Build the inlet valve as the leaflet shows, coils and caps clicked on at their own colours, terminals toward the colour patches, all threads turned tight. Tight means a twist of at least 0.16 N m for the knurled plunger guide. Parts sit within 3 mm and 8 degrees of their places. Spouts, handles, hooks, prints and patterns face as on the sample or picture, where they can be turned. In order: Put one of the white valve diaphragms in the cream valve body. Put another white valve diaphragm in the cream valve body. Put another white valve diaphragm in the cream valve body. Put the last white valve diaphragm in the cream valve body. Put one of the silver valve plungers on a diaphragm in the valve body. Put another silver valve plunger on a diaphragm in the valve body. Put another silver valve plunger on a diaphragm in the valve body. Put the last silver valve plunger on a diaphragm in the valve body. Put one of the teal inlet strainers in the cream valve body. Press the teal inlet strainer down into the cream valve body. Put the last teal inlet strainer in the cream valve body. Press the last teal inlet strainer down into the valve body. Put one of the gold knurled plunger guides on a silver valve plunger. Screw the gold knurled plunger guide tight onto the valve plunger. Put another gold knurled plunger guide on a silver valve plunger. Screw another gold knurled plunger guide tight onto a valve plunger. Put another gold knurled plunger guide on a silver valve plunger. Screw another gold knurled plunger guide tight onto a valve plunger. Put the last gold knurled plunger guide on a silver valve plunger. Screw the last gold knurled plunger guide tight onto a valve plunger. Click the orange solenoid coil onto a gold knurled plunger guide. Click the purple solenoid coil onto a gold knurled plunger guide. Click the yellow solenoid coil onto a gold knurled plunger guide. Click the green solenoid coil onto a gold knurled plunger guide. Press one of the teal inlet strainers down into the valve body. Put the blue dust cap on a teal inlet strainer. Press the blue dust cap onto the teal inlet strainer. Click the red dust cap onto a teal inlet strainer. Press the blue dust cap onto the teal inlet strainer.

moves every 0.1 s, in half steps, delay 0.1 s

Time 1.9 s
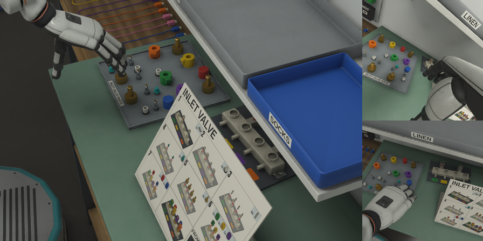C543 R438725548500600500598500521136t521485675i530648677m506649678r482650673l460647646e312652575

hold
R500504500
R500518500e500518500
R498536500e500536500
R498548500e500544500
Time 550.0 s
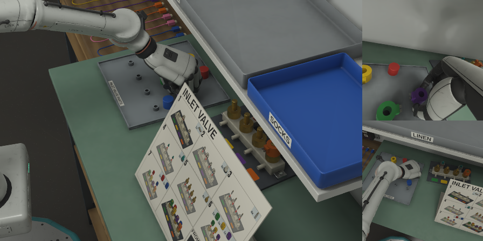C543 R499774583507599515597497477021t521536676i522596678m509561605r486557594l470556584e382672523

Ri500495500
Rt500503500i499500500
Rt500501499i500498499
Rt500511497i501487497m500501498r500500498l500500499
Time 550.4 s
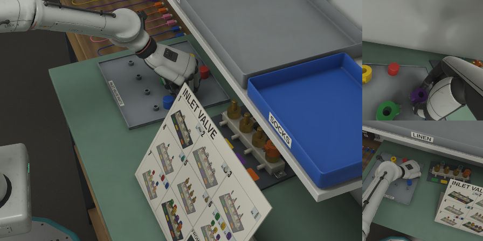C543 R499774583507599515597497477017t522539677i522594679m509561605r486557594l470556584e382672523

Rt501522494i503477493m500500496r500500496l500500496
Rt503530491i505471490m500500495r500500496l501501496
R500494498500498500500m500500495r500500496l501501496
R500492498i504472490m500500496r500500496l501501497
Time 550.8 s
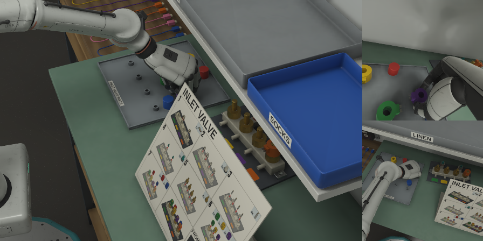C543 R499774583507599515597497478014t522541676i523591678m509562600r486557589l470556580e382672523

R500488498502498500500m500500496r500500496l500501497
R500484498502494500500m500500496r499501496l500501497
R500482500500484500500m500500496r499501496l500501497
R502482502502474500500m500500496r500501496l500501497
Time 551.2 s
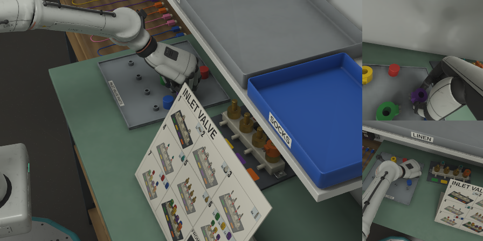C543 R499772583506599516598497480014t522541676i521591678m509562595r486557585l470558577e381671522

R504484502502468500500m500501496r500501497l500501497
R506488500502466500500
R506490502502466500500m500502498r499502498
R506492502502466500500
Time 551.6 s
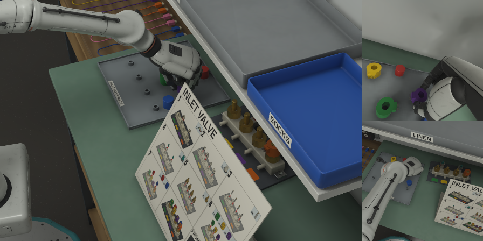C543 R500770584502599517600497503015t522541676i521591678m509563590r486558581l469559573e381671520

R506494502502464500500
R506496502500464500500
R504498502500464500500
R504500502502462500500
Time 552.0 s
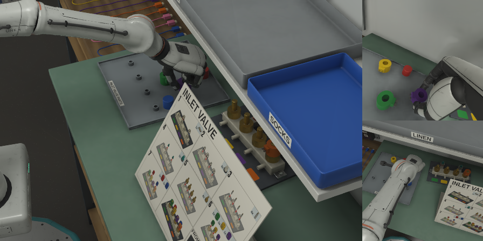C543 R501769585497599516595498530015t522541676i521591678m509564589r485560580l469559573e384672519

R506500502502462500500
R506502504500458500500
R506504504500452500500
R506504504502448500500
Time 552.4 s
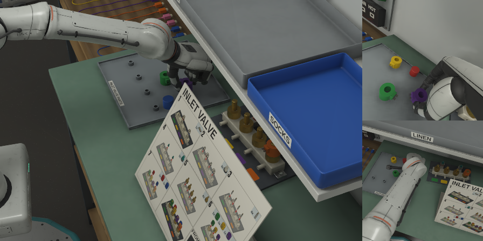C543 R502770586493599514582498557015t522541676i521591678m509564589r485560580l469559573e391674520

R506504504502446500500
R504504502502446502500
R504502502502444502500
R504502502502446502500
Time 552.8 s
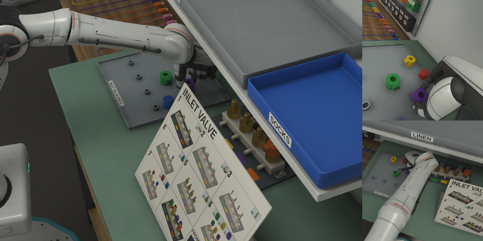C543 R504771586489599509552498585015t522541676i521591678m509564589r485560580l469559573e403680521

R504502502502446504500
R502504502502450506500
R502502502500456506500
R500502500500466504500
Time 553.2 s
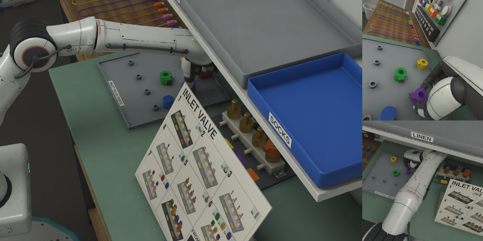C543 R505772587484599505511497599015t522541676i521591678m509564589r485560580l469559573e420693524

R500504500500476504500
R498504500500486504500
R498500500500494502500
Rt502529491r500502499
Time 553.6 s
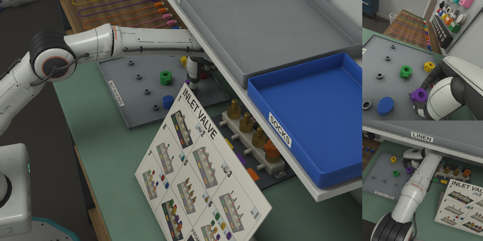C543 R505773587482598502495497600015t522541676i521591678m509564589r485560580l469559573e425699526

hold
hold
R498502498
R498506498
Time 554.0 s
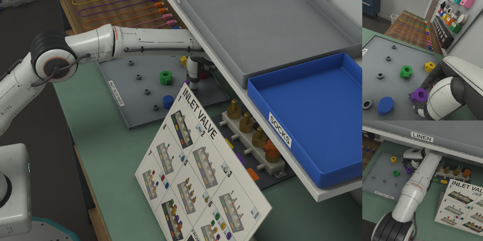C543 R505772587482598502495497600015t522541676i521591678m509564589r486561579l469559572e425699526

R498506498498500498500
R498504498
R498502500
R498504500
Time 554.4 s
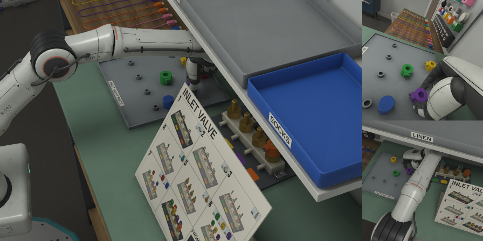C543 R505774587483599501495498600015t522541676i521591678m509564589r486561579l469559572e424699526

hold
hold
Rt501522493i504479493
R498502498500498500500t500508498i501493498
R498502498500496500500t500499500i500501500
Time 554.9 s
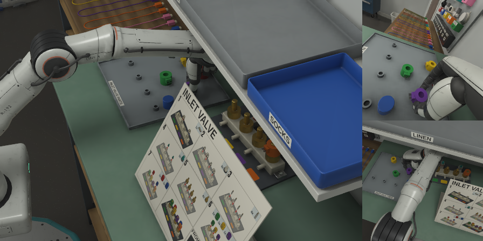C543 R505774587483599501495498600015t522541676i522591678m509564589r486561579l469559572e424699526

Rt500499500
R500502498500498500500t500498500i500501500
R500500498500498500500t500498500i500502500
R498498498500496500500t500495500i500505500m500499502r500499502l500499502
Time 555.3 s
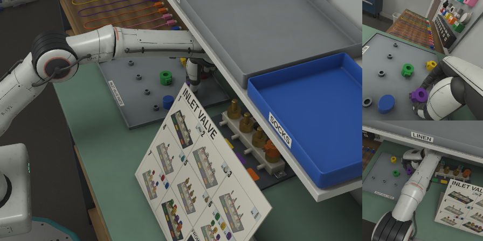C543 R505775587483599501492498600019t522538676i522593678m509564589r486561579l469559572e425700526

Rt500490500i500511500m500501505l500499504
R498492498500506502500t500488500i500513500m500497511r500497508l500498504
R498486496500516502500m500498511r500498505l501498508
R496482496500526502500m500499509r500496506
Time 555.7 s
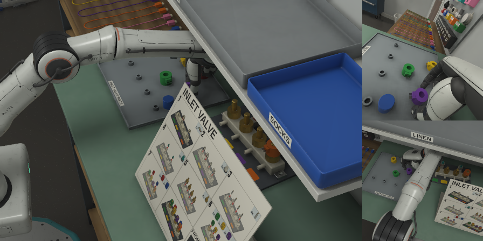C543 R505775587482598501493498600034t521529676i521604678m509563596r486559583l468558576e425700526

R494482496502536502500r500497505l500501504
R494480494502546502500l501500502
R494478492500554502500m499500501r500500503
R494480492502556504500r500501502l501499501
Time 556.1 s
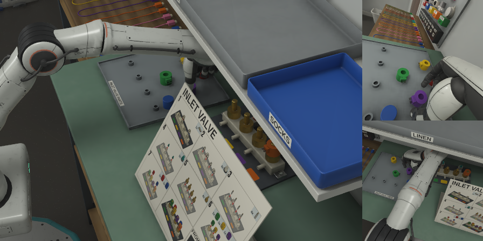C543 R504771587480598506519498598039t522525676i521608678m509562604r486555591l469557583e417691523

R494482492502556504500m500500501l501499501
R494484492502558502500r500501502
R492486494502558502500r500501501
R492488494504556502500
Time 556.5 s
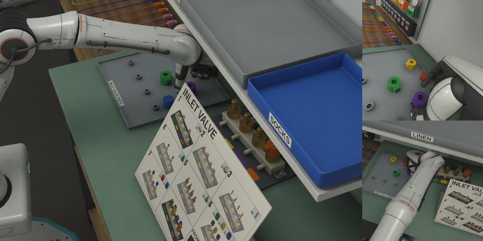C543 R503768586481597516559498581039t522524676i522609678m509562605r486556593l470556584e403680520

R494490496504556502500
R494492496504554502500
R494494498504552500500
R494494498504546500500
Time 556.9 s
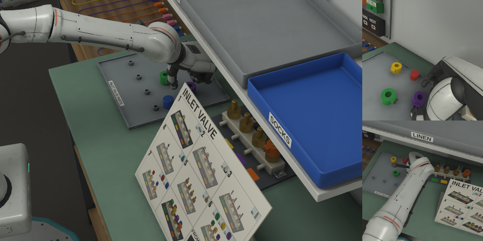C543 R502766586488596527589498545039t522524676i522609678m509562605r486557594l470555584e388673518

R494496498502540500500
R496498498502536500500
R494498500504534500500
R494498500504532500500
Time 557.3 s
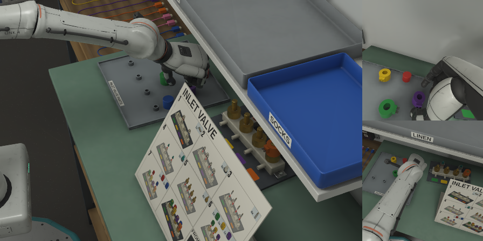C543 R502766586496595532598498519039t522524676i522609678m509562605r486557594l470555584e383671518

R496498500502530500500
R496500498502530500500
R496500500504530498500
R494498500504532498500
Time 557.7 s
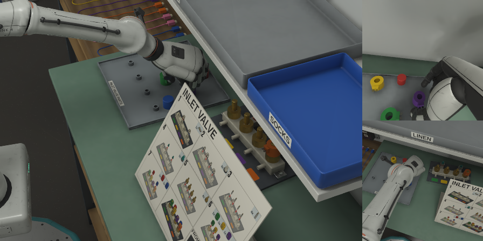C543 R501766586504594535600498495039t522524676i522609678m509562605r486557594l470555584e380670518

R494500500504532498500
R494500500504534498500
R494502500506540498500
R492500500506544498500
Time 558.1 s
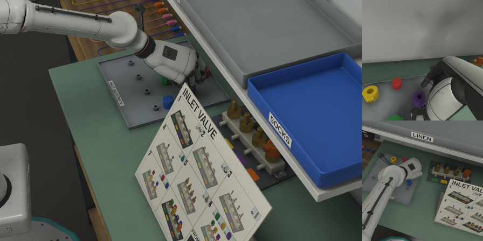C543 R501766587516592537594497467039t522524676i522609678m509562605r486557594l470555584e377670520

R490500500506550496500
R490500502508554494500
R490500504508556492500
R488500505508556492500
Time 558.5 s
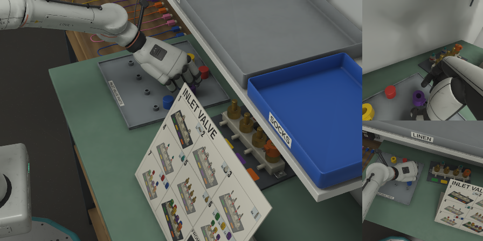C543 R500766587531589534578497438039t522524676i522609678m509562605r486557594l470555584e378670523

R488500505508556490500
R488502505506556490500
R486502507506556490500
R486502507503556488500
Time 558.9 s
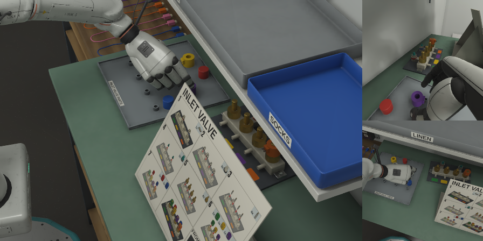C543 R499765587550584522545497411039t522524676i522609678m509562605r486557594l470555584e383674533

R488502507501556488500
R490502506501554488500
R492502506501548488500
R492504506500542490500
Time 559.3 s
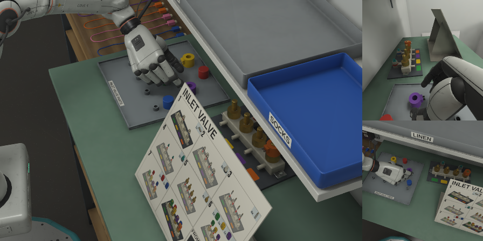C543 R497765588563578500505496400039t522524676i522609678m509562605r486557594l470555584e390682546

R496504504500532494500
R498504502500522496500
R498502498
R498502498
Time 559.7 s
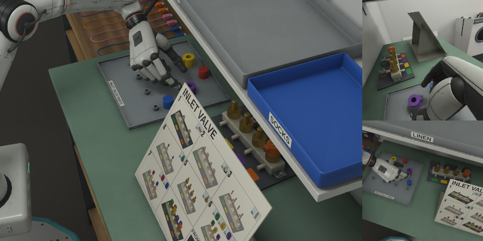C543 R497765588565574483479497402039t522524676i522609678m509562605r486557594l470555584e397691555

R498500498500500500500
hold
R500500498t500503500i500498500
R504506496500498500500t500506500i500496500
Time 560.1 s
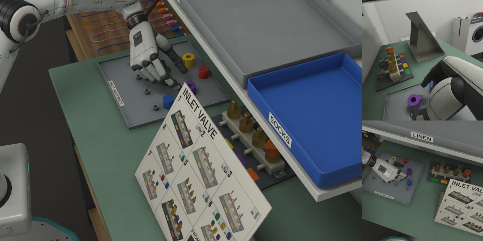C543 R497766588565574483479497402039t522524676i522609678m509562605r486557594l470555584e397691555

R510514494500496500500i500496500
R516522493t500505500i500496500
R518524493502498500500t500504500i500496500
R518522493i500496500
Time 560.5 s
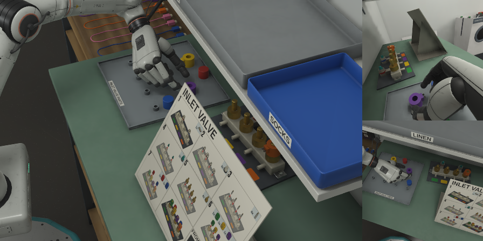C543 R499769588566574484480496402031t522530676i522604678m509562605r486557594l470555584e398692556

R514520493500498500500t500499500i499500500
R510516498t500507499i500493499m500500498r500501499l500500499
R506508498t500501500i500498500m499500500r500501500l500500501
R502502498t500506499i500494499m500500499l500500499
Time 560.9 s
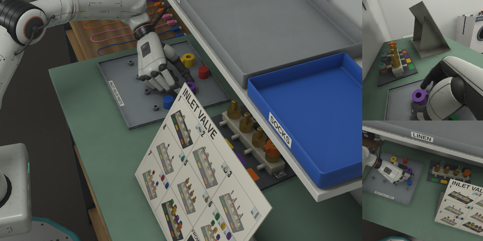C543 R502774587566574485481496402026t522534676i521600678m509562605r486557593l470556584e400694557

Rt501515497i502484497m500500496r500500496l500501497
Rt500502500i500498500m500500501r499500500l501500500
Rt499494501i499505501r500500502l500500502
Rt500500501i499500500r500500502
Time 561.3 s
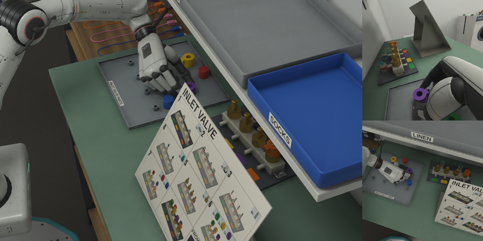C543 R503775587566574485482496402017t522539676i522594677m509562602r486557591l470556582e400695557

Rt501514497i501486497m500500497r500500497l500500498
R500498498500498500500t502526493i503475493m500500495r500500496l501501496
Rt502527492i504474492m500500495r500500496
R498496498500502500500t502527492i504474492m500500495r500500496l501501496
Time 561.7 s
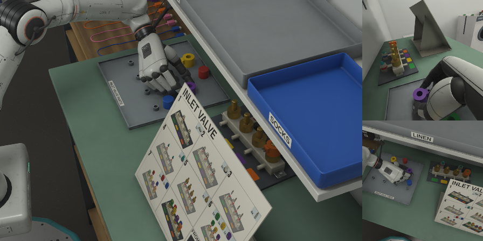C543 R503775587566574485482496402015t522540676i522593677m509562602r486557591l470556582e400694557

Rm500500496r500500496
R500498498500498500500t502528491m500500496r500501496l501501497
R500498496500498500500m500500496r500501496l500501497
R498496496502502500500m500500496r500501496l500501497
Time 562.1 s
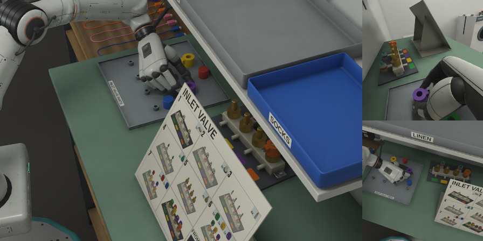C543 R503775587566574485482496402015t522540676i522592677m509562596r486558586l470557578e400695557

R498494498m500500496r499501496l500501497
R500490498
R502480494500500498500m500502498r499502498l500501498
R505470486
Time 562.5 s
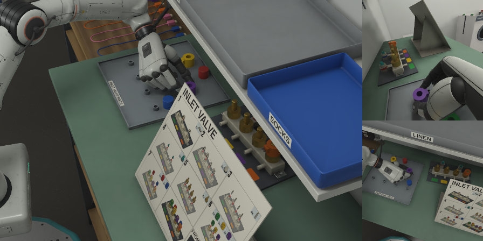C543 R503774587566574485481497402015t522541676i522592677m509562591r486559581l469559574e400694556

R515458469
R526450451500502498500m500501499r500502499
R537444432500502496500
R542444420498502494500
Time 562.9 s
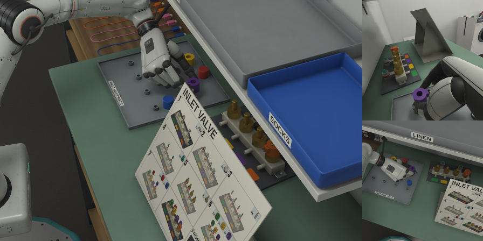C543 R508764579567573485481497402016t522541676i522592677m509564589r486561580l469560573e400689550

R548446412498502492500
R552452409498502490500
R552460407498500490500
R554466407498500490500
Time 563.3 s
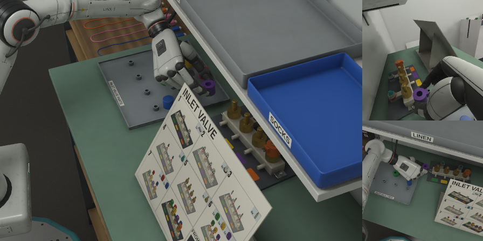C543 R519753560570569484480497402016t522541676i522592677m509564589r486561580l469560572e400684540

R560472405498502492500
R566482405
R570490411500504500500
R570496417502506506500
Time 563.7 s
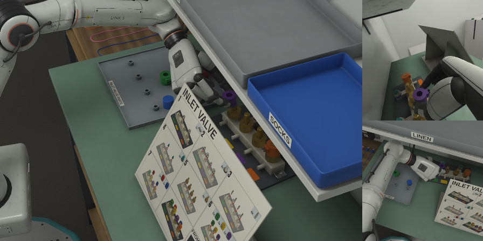C543 R533748539572567482479497402016t522541676i522592677m509564589r486561580l469560572e405684533

R565504431502506510500
R555508443503506512500
R538510462502506510500
R523508477500504506500
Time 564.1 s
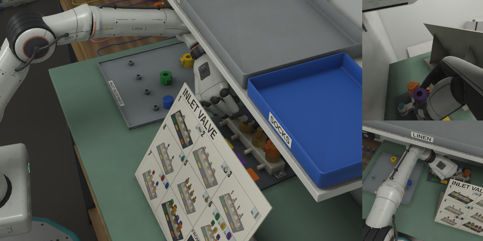C543 R545750526567572481475497403016t522541676i522592677m509564589r486561580l469560572e413690531

R510504492
R502500498
hold
hold
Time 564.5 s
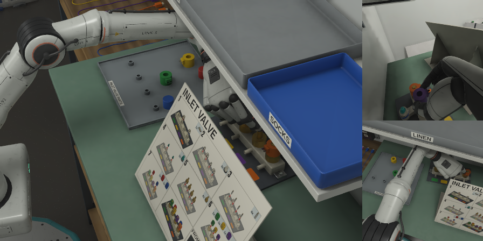C543 R548751523564574480474496404016t522541676i522592677m509564589r486561580l469560572e417693531

hold
R498500498500494500500
R498500498500488500500
R498500496500486500500
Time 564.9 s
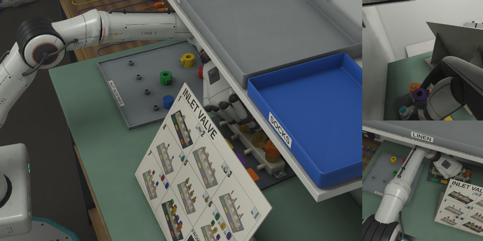C543 R548751523564574481476496403016t522541676i522592677m509564589r486561580l469560572e416692531

R498502498500488500500
R498506498500492500500
R498506500
R498512498
